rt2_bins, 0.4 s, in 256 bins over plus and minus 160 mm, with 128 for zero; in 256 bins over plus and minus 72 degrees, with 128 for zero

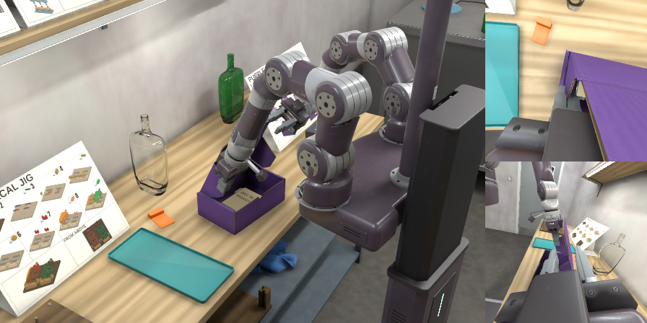R 445 -99 1025, -1 100 0, 89 1 46, 34. L 427 149 927, 39 0 -92, 3 -100 1, 6. Base. Camera -549 1127 1882, 57 -62 -53, -74 -67 -1

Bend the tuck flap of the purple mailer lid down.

0 129 156 130 127 129 128 179 128 128 128 128 128 128 254 128 128 128
